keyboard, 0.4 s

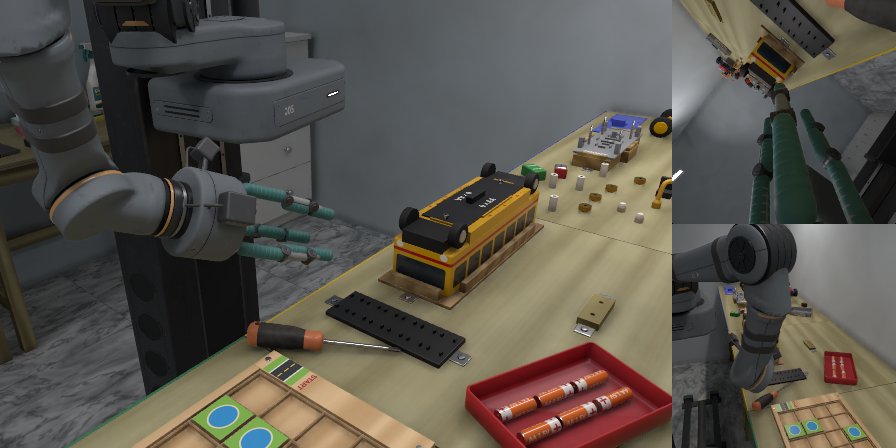R -29 324 657, 73 42 54, -38 91 -20, 47. Base. Camera 461, 0 42 91, 100 0 0

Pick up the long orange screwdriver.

> a40 f28 s28 i1 e24 l8
